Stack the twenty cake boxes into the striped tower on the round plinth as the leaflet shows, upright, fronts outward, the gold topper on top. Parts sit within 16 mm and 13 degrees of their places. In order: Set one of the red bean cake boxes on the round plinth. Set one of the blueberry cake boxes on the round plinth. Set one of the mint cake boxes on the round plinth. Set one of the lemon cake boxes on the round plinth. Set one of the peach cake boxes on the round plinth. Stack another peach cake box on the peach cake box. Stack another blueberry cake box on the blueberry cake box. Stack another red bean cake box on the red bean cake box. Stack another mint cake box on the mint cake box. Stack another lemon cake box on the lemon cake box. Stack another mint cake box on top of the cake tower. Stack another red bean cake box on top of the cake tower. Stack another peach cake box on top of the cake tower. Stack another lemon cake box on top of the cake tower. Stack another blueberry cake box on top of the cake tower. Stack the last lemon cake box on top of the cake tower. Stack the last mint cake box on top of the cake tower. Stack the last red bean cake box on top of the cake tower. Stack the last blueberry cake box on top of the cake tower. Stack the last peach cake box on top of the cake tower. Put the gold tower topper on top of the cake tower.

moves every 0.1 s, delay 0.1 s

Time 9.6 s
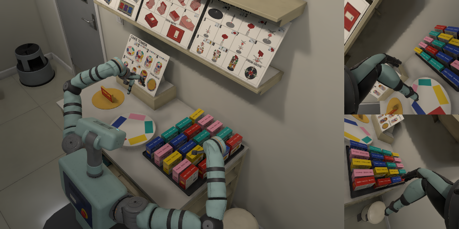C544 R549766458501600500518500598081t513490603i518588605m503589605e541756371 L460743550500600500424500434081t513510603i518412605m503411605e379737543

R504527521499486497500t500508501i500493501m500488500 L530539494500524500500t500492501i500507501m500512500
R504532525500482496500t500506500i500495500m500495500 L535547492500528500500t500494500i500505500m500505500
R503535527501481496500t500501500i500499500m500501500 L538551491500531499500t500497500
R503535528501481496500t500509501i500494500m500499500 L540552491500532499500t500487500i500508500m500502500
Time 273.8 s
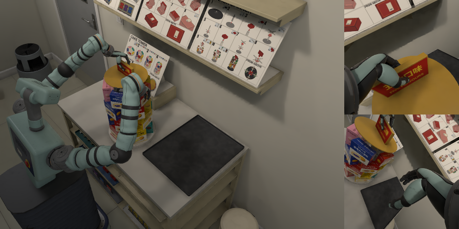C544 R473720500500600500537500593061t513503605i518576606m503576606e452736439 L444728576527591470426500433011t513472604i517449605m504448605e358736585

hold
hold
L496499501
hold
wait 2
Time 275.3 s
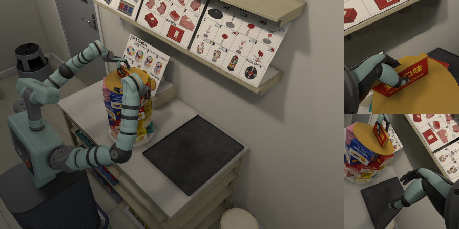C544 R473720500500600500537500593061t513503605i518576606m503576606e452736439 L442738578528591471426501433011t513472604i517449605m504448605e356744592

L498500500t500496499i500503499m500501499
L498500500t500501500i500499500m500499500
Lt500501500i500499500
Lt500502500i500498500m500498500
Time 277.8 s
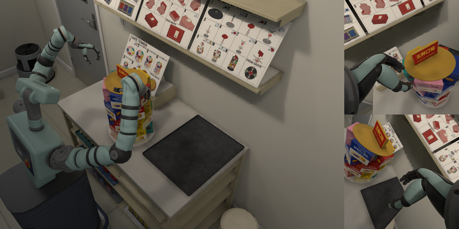C544 R473720499500600500537500593061t513503605i518576606m503576606e452736439 L392718584529591471426503433040t513487604i517435605m503434605e315733606

L438489493
L444495494
L453497494
L463498495
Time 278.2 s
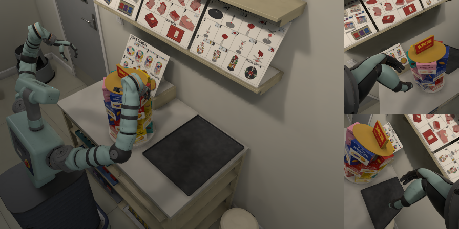C544 R473720500500600500537500593061t513503605i518576606m503576606e452736439 L369715582529591471426502433040t513487604i517435605m503434605e298732605

L473498496
L483499498
L491499499
L496498499
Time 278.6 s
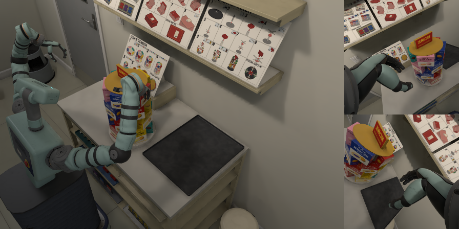C544 R473720500500600500537500593061t513503605i518576606m503576606e452736439 L356715580528591471426502433040t513487604i517435605m503434605e287733603

hold
hold
hold
hold
L499499499
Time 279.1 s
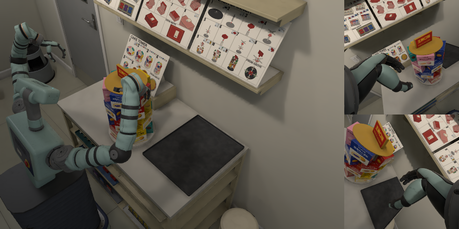C544 R473720500500600500537500593061t513503605i518576606m503576606e452736439 L356715580528591471426501433040t513487604i517435605m503434605e287733603

L500499499
hold
hold
hold
hold
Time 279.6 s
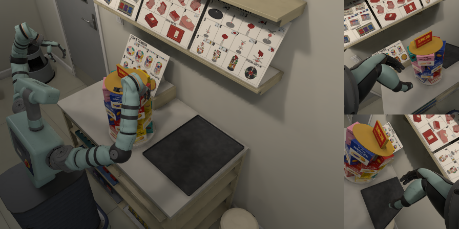C544 R473720500500600500537500593061t513503605i518576606m503576606e452736439 L356715580528591471426501433040t513487604i517435605m503434605e287733603

hold
hold
hold
hold
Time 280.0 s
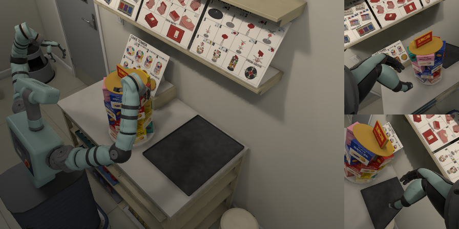C544 R473720500500600500537500593061t513503605i518576606m503576606e452736439 L356715580528591471426501433040t513487604i517435605m503434605e287733603

done
